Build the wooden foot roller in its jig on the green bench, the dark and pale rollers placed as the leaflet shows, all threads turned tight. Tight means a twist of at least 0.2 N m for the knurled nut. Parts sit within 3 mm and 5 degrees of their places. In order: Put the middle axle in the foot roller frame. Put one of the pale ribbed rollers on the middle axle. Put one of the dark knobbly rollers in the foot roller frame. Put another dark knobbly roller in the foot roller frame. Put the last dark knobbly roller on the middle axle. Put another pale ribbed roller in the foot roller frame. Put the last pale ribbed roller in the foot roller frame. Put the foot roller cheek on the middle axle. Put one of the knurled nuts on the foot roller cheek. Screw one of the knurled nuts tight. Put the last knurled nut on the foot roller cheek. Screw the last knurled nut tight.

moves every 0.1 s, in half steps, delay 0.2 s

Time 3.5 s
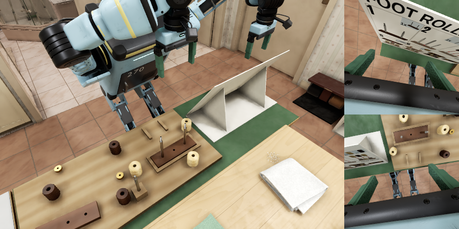C545 R500593391501600500420500440110e429563378 L587616457500600500422501437110e572564533

R470522458500536500500
R470522456500536500500
R470522454500536500500e463508487
R470522456500536500500e465506491
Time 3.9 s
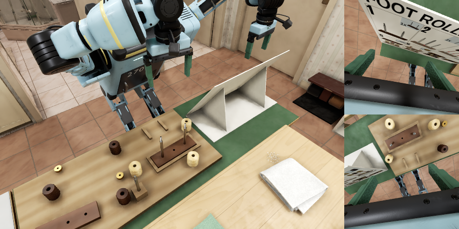C545 R494597382501600500407501462110e422565374 L587616457500600500422501437110e572564533

R470522458500536500500
R470522456500536502500
R470522456500536502500
R470522456500536500500
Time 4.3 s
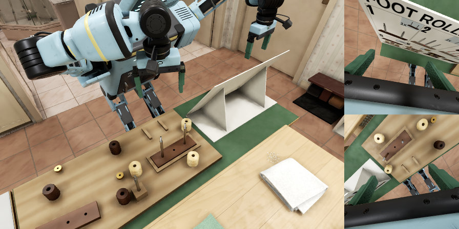C545 R487602373500600500401500489110e414568372 L587616457500600500422501437110e572564533

R470522456500536500500
R470522456500536500500
R472524456500536500500e471510494
R472522456500536500500e472508496
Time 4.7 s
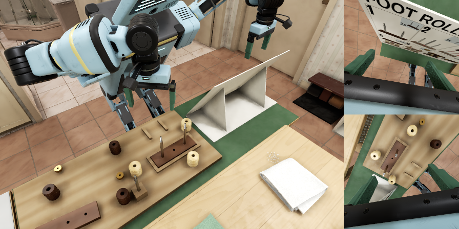C545 R481607363500600500401500517110e407571369 L587616457500600500422501437110e572564533

R470520456500536500500e474510496
R470522456500536500500
R470522456498536500500
R470524456498536500500
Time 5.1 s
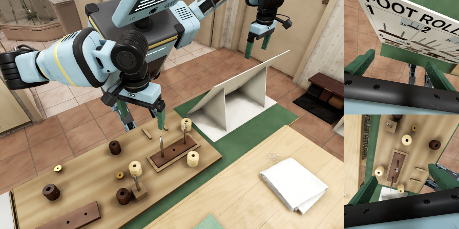C545 R474612353500600501410500544110e401574368 L587616457500600501422501437110e572564533

R470522456500536500500
R470522458500536500500
R473520460500534502500
R475518462500530500500
